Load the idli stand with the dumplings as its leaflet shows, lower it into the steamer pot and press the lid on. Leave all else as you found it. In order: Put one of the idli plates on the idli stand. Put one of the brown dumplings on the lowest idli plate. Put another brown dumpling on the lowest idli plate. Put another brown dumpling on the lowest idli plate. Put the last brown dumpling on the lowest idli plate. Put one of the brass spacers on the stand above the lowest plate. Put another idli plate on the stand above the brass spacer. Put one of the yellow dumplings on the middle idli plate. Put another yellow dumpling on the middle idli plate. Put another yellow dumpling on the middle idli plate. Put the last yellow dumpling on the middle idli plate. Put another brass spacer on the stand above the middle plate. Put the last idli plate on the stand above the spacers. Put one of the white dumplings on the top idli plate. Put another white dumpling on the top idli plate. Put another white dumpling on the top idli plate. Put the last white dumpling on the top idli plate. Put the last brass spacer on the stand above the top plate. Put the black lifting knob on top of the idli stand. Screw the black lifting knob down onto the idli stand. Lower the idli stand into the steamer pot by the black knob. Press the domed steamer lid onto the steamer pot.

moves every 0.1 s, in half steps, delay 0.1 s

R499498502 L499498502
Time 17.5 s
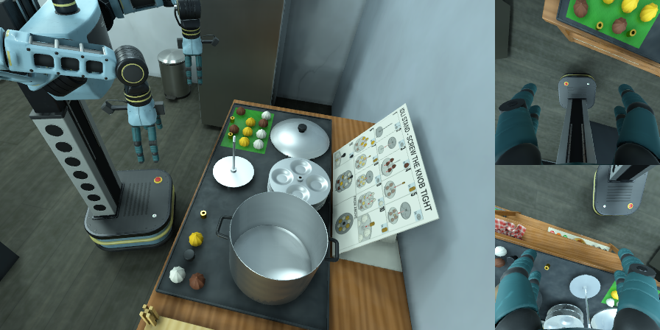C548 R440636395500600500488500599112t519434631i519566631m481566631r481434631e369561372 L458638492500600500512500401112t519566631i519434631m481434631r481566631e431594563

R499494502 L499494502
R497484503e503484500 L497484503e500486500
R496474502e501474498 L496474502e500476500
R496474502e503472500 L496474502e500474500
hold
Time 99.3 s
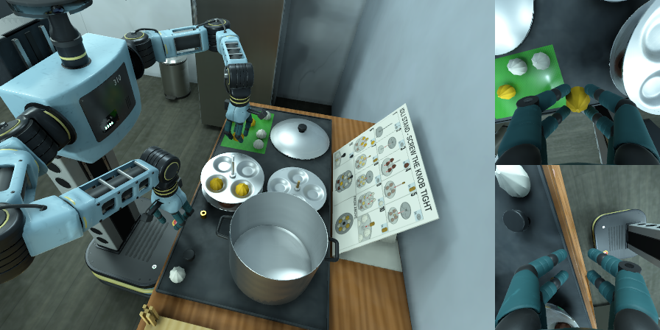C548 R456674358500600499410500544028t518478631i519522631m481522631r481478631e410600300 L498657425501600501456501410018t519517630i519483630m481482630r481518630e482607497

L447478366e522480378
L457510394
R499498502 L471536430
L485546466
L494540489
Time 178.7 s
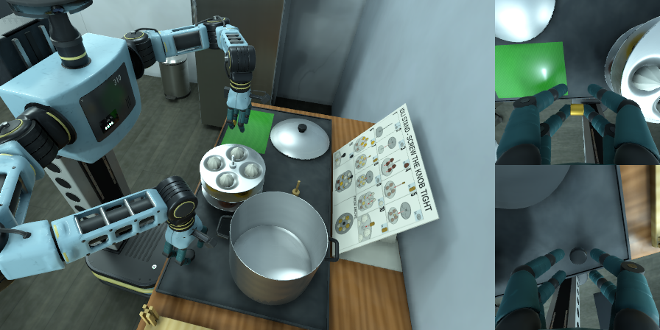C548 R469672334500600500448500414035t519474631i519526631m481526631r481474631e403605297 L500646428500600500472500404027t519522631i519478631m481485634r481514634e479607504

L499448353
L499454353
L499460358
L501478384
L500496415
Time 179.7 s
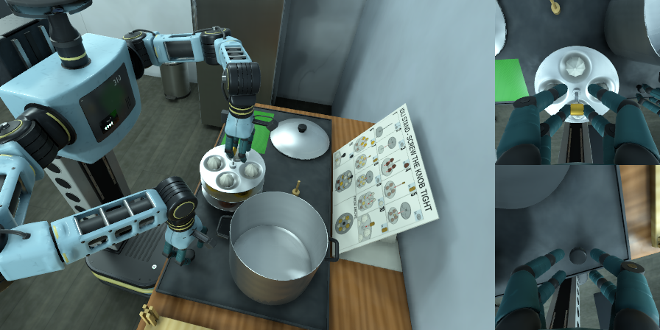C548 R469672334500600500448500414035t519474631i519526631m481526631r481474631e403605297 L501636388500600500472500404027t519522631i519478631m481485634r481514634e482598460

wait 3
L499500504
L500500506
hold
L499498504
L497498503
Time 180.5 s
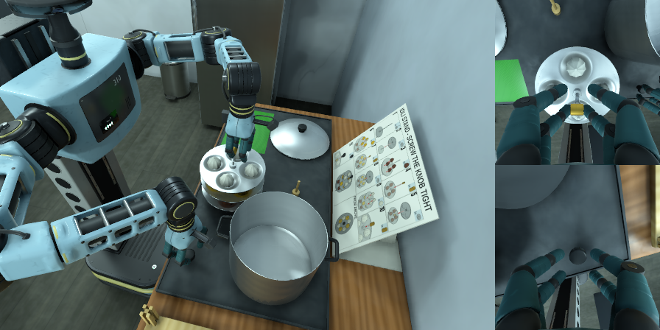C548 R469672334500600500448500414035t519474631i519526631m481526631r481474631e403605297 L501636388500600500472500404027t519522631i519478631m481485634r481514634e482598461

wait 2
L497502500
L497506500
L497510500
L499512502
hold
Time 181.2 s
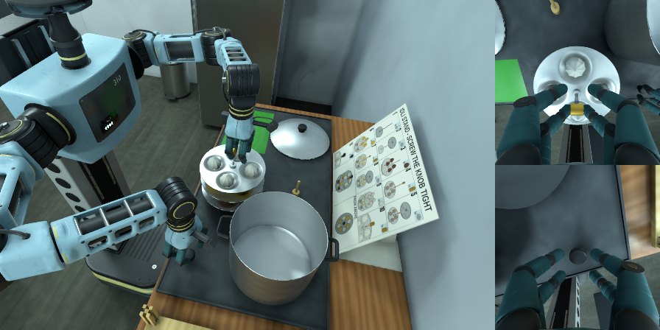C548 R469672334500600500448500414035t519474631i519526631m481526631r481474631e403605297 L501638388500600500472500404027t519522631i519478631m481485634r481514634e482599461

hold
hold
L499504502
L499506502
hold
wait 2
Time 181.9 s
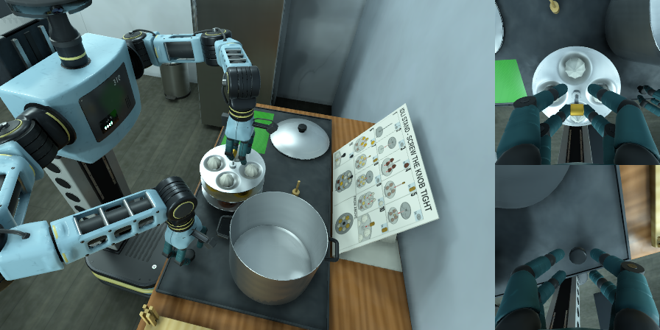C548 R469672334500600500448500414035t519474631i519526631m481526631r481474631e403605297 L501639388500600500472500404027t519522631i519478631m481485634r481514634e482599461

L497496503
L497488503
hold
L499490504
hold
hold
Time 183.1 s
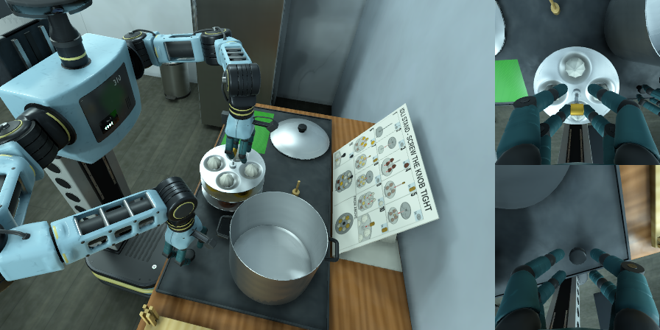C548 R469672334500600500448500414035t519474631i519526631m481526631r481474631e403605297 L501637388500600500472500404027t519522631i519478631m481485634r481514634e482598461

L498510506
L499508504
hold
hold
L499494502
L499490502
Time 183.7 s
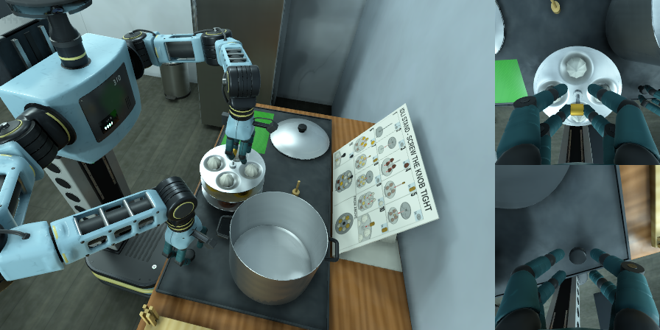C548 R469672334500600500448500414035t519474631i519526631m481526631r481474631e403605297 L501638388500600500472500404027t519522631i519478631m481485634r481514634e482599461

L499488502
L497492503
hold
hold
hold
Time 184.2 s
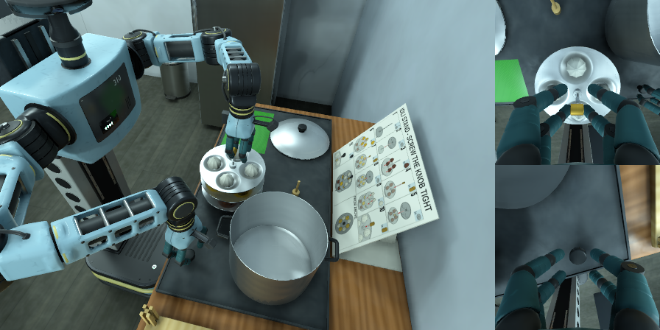C548 R469672334500600500448500414035t519474631i519526631m481526631r481474631e403605297 L501637388500600500472500404027t519522631i519478631m481485634r481514634e482599461

L500500500
L501500498
L501502498
L500504500
L499506502
L497508503
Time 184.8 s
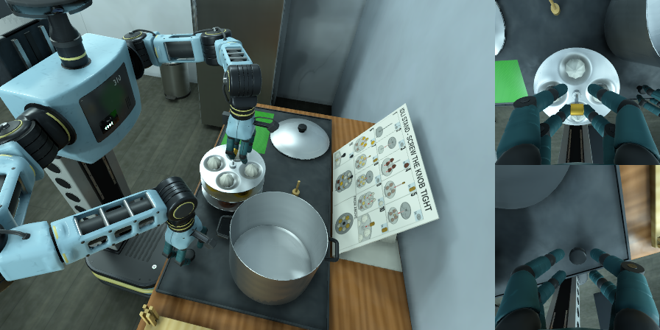C548 R469672334500600500448500414035t519474631i519526631m481526631r481474631e403605297 L501637388500600500472500404027t519522631i519478631m481485634r481514634e482599460

hold
hold
hold
L500496503
L500490503
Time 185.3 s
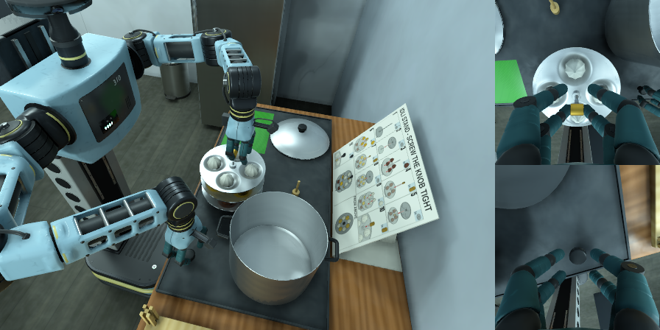C548 R469672334500600500448500414035t519474631i519526631m481526631r481474631e403605297 L501638388500600500472500404027t519522631i519478631m481485634r481514634e482599460

hold
L497492503
hold
hold
hold
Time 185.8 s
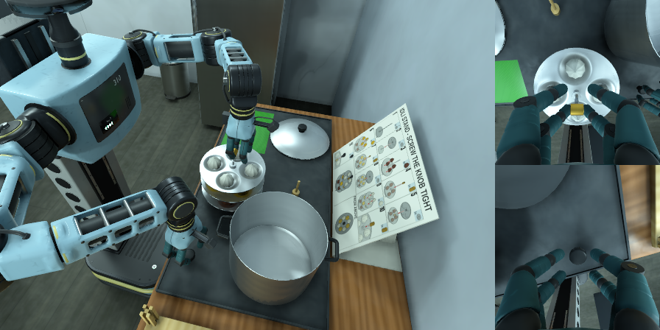C548 R469672334500600500448500414035t519474631i519526631m481526631r481474631e403605297 L501637388500600500472500404027t519522631i519478631m481485634r481514634e482599460

L495498503
L490498505
L490500505
L493502505
L497506503
L497508503
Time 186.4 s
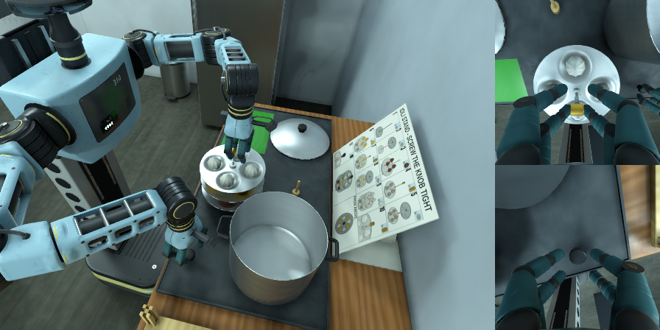C548 R469672334500600500448500414035t519474631i519526631m481526631r481474631e403605297 L500637388500600500472500404027t519522631i519478631m481485634r481514634e482599461

hold
L497504503
hold
hold
L499494502
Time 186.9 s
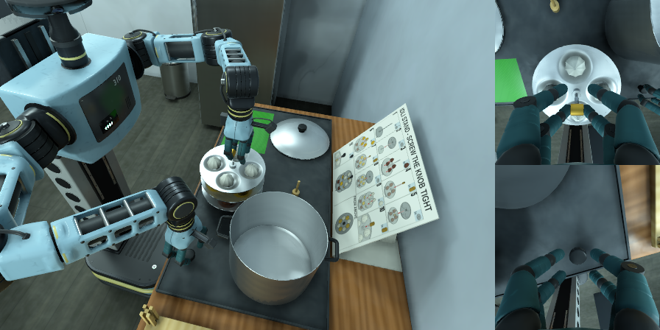C548 R469672334500600500448500414035t519474631i519526631m481526631r481474631e403605297 L500638388500600500472500404027t519522631i519478631m481485634r481514634e482599461

L499488502
hold
hold
hold
hold
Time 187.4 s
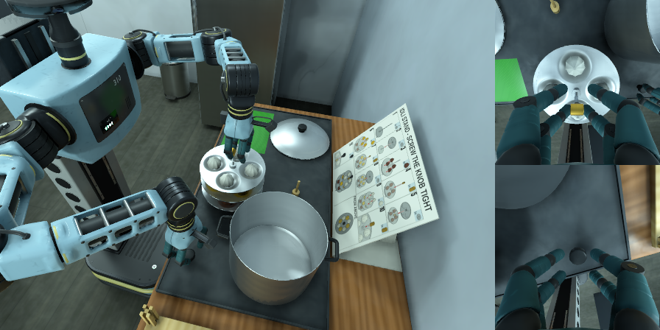C548 R469672334500600500448500414035t519474631i519526631m481526631r481474631e403605297 L500637388500600500472500404027t519522631i519478631m481485634r481514634e482599461

L503498505
L505498507
L505500507
L500502506
L499506504
L499508504
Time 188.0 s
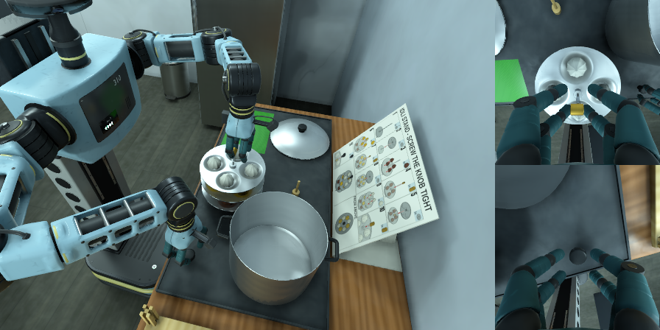C548 R469672334500600500448500414035t519474631i519526631m481526631r481474631e403605297 L501637388500600500472500404027t519522631i519478631m481485634r481514634e482599461

hold
L499504502
hold
hold
L497502503
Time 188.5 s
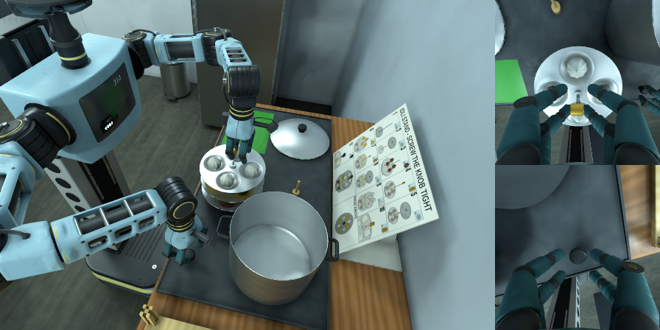C548 R469672334500600500448500414035t519474631i519526631m481526631r481474631e403605297 L501638388500600500472500404027t519522631i519478631m481485634r481514634e482599461

L499504504
hold
L499504502
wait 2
L500496503
L499488504
L497488503
L497490503
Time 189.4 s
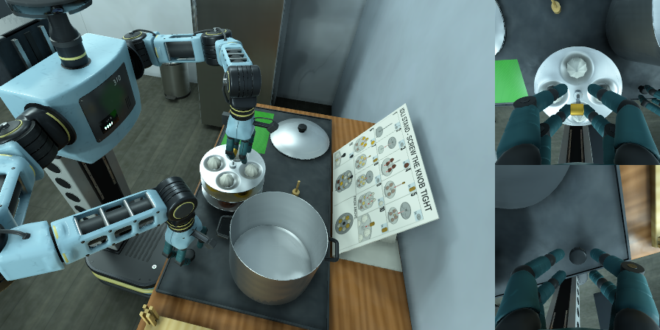C548 R469673334500600500448500414035t519474631i519526631m481526631r481474631e403605297 L501638389500600500472500404027t519522631i519478631m481485634r481514634e482599461

hold
hold
hold
L496498499
L492498493
L492500493
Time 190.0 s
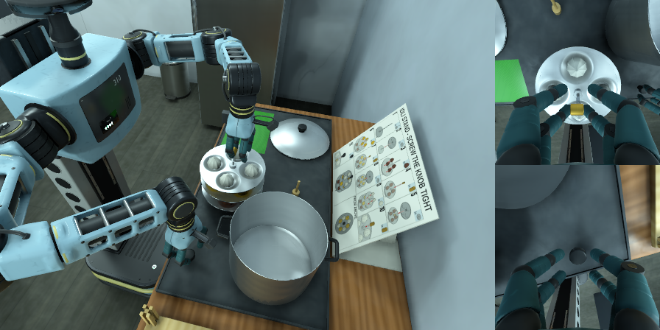C548 R469672334500600500448500414035t519474631i519526631m481526631r481474631e403605297 L501637388500600500472500404027t519522631i519478631m481485634r481514634e482599461

L494504498
L497508503
L499510504
hold
hold
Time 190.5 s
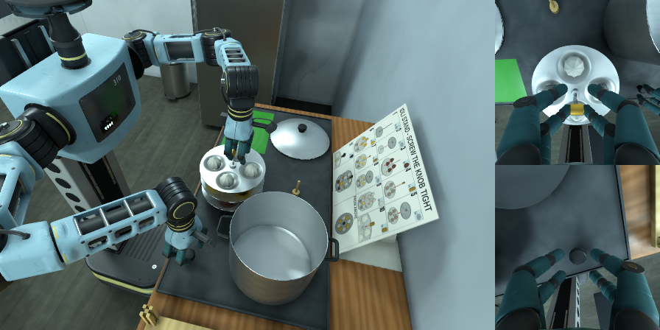C548 R469672334500600500448500414035t519474631i519526631m481526631r481474631e403605297 L500638387500600500472500404027t519522631i519478631m481485634r481514634e482599461

hold
L499496502
L499490502
L497488503
L497492503
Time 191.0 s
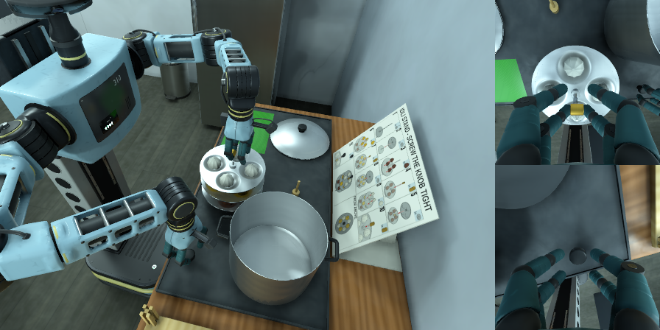C548 R469672334500600500448500414035t519474631i519526631m481526631r481474631e403605297 L500638387500600500472500404027t519522631i519478631m481485634r481514634e482599460

hold
hold
L505498510
L511498515
L511500515
L505504510
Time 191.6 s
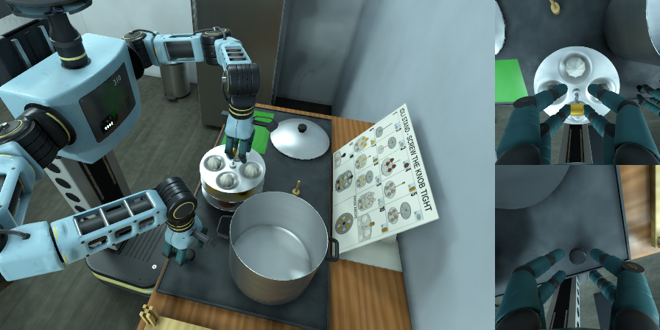C548 R469672334500600500448500414035t519474631i519526631m481526631r481474631e403605297 L501637388500600500472500404027t519522631i519478631m481485634r481514634e482599461

L502506504
L499508502
L499506502
hold
hold
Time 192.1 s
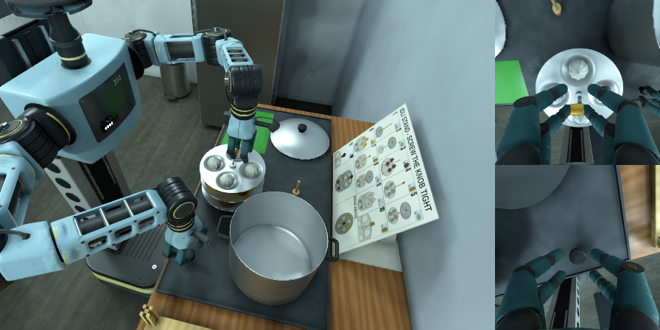C548 R469672334500600500448500414035t519474631i519526631m481526631r481474631e403605297 L502638389500600500472500404027t519522631i519478631m481485634r481514634e482599462

L497494503
L497490503
L497488503
hold
hold
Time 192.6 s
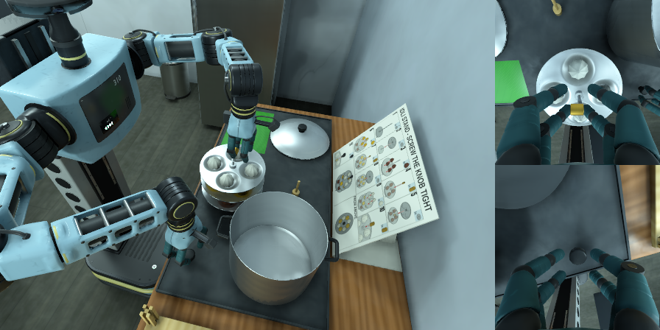C548 R469672334500600500448500414035t519474631i519526631m481526631r481474631e403605297 L502637389500600500472500404027t519522631i519478631m481485634r481514634e482599462

hold
hold
L495500503
L492500503
L493502502
L496502502
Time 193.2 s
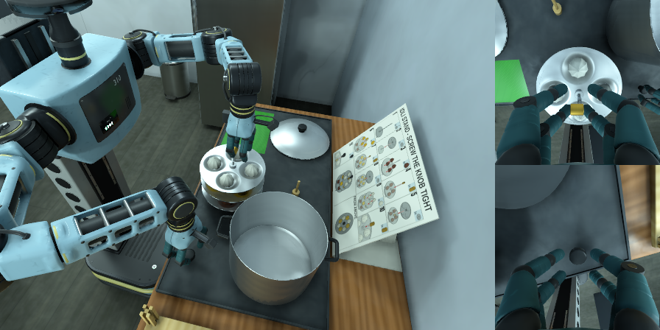C548 R469672334500600500448500414035t519474631i519526631m481526631r481474631e403605297 L501637389500600500472500404027t519522631i519478631m481485634r481514634e482599462

L497506503
L497508503
L497508503
hold
hold
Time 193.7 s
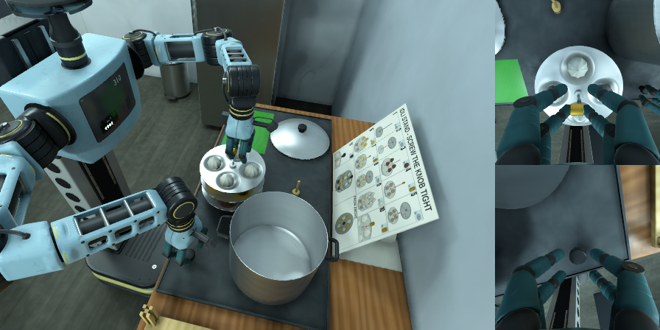C548 R469672334500600500448500414035t519474631i519526631m481526631r481474631e403605297 L501638389500600500472500404027t519522631i519478631m481485634r481514634e482599462

L499494502
L499490502
L499490502
L497492503
hold
hold
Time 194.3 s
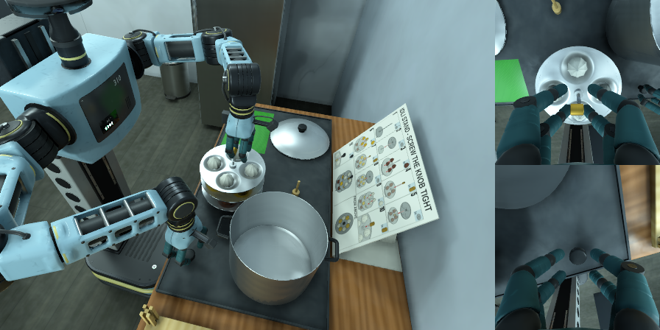C548 R469672334500600500448500414035t519474631i519526631m481526631r481474631e403605297 L501637389500600500472500404027t519522631i519478631m481485634r481514634e482599462

hold
L495498496
L492500491
L492500491
L495504496
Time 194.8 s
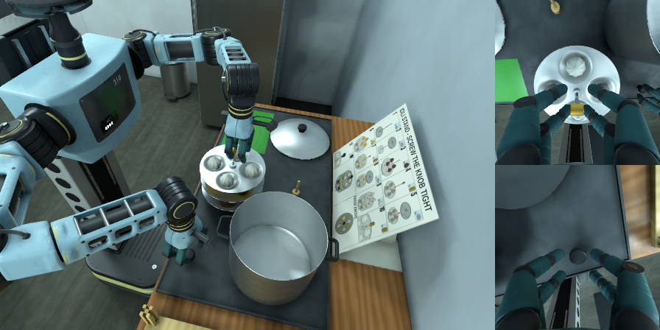C548 R469672334500600500448500414035t519474631i519526631m481526631r481474631e403605297 L500637388500600500472500404027t519522631i519478631m481485634r481514634e482599461

L497506500
L497508503
L499506504
hold
hold
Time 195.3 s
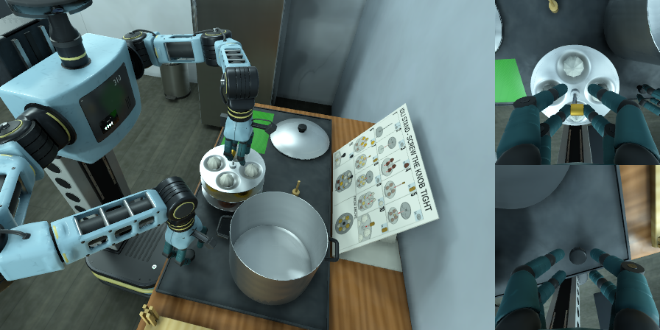C548 R469672334500600500448500414035t519474631i519526631m481526631r481474631e403605297 L500638387500600500472500404027t519522631i519478631m481485634r481514634e482599460

L499496502
L499490502
hold
L497492503
hold
hold
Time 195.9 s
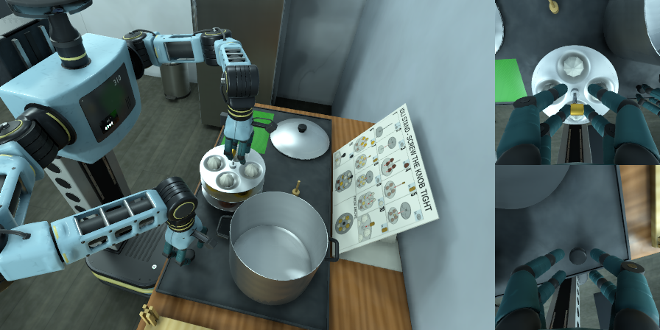C548 R469672334500600500448500414035t519474631i519526631m481526631r481474631e403605297 L500637387500600500472500404027t519522631i519478631m481485634r481514634e482599460

hold
L505498507
L508498509
L508500509
L503502505
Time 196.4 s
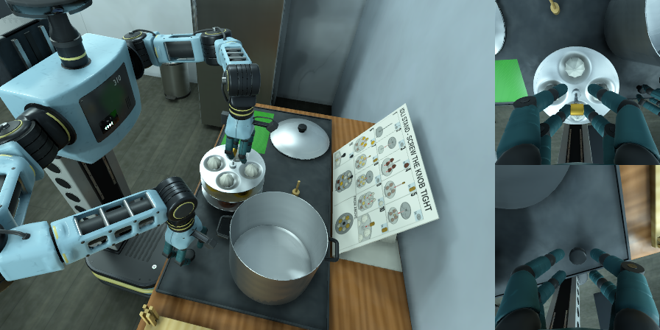C548 R469672334500600500448500414035t519474631i519526631m481526631r481474631e403605297 L501637388500600500472500404027t519522631i519478631m481485634r481514634e482599460

L500506503
L499508502
hold
hold
hold
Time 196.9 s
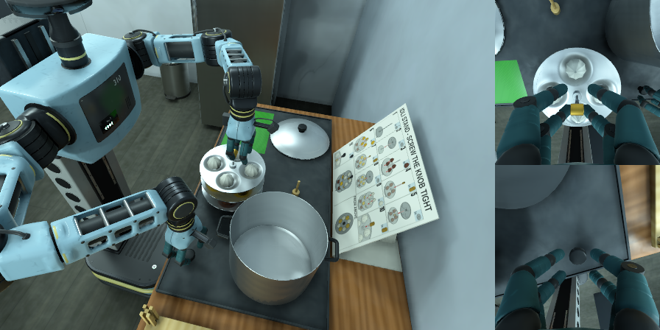C548 R469672334500600500448500414035t519474631i519526631m481526631r481474631e403605297 L501638388500600500472500404027t519522631i519478631m481485634r481514634e482599461

L497504503
hold
L499506504
hold
hold
L499496502
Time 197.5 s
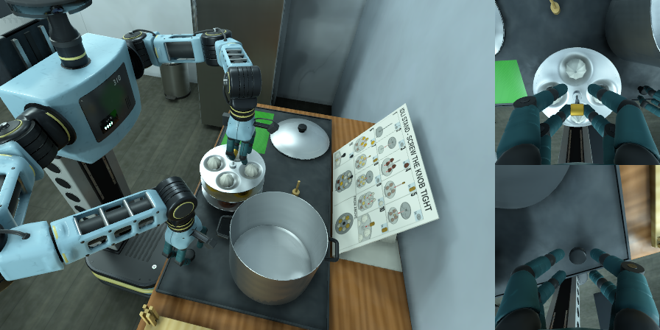C548 R469672334500600500448500414035t519474631i519526631m481526631r481474631e403605297 L501639388500600500472500404027t519522631i519478631m481485634r481514634e482599461

L499488502
L497488503
L497490503
hold
hold
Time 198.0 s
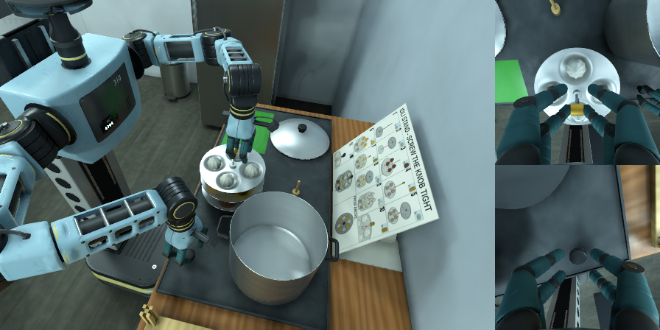C548 R469672334500600500448500414035t519474631i519526631m481526631r481474631e403605297 L501637388500600500472500404027t519522631i519478631m481485634r481514634e482599461

hold
L511484515500492500500
L526474531500484500500
L554484560500468500500
L576508583500456500500
L587540595500448500500
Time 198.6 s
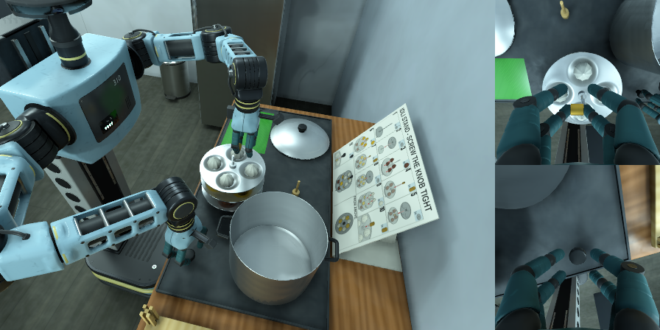C548 R469672334501600500448500414035t519474631i519526631m481526631r481474631e403605297 L507634394500600500484500401027t519522631i519478631m481485634r481514634e483598466

L587566595500448500500
L579590585501452498500
L572604576501458498500
L563614568501462498500
L557620563500466500500
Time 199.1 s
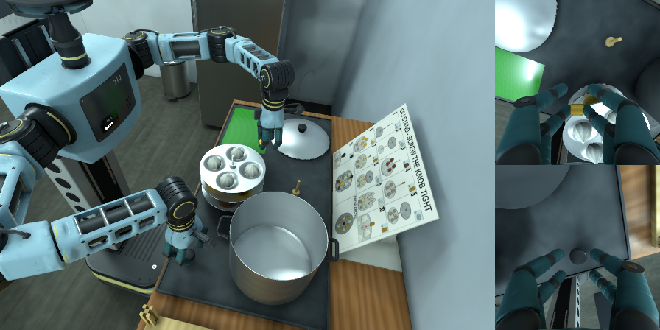C548 R469672334500600500448500414035t519474631i519526631m481526631r481474631e403605297 L524649411500600500517500401027t519522631i519478631m481485634r481514634e485605476

L548626555500470500500
L538624544500476497500
L525602530500484497500
L511576515
L503550505
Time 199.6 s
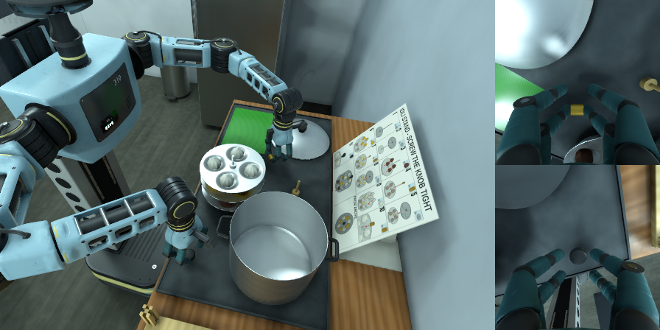C548 R469672334500600500448500414035t519474631i519526631m481526631r481474631e403605297 L534675422499600500537500407027t519522631i519478631m481485634r481514634e485616481

L499532502
L497518500
hold
hold
hold
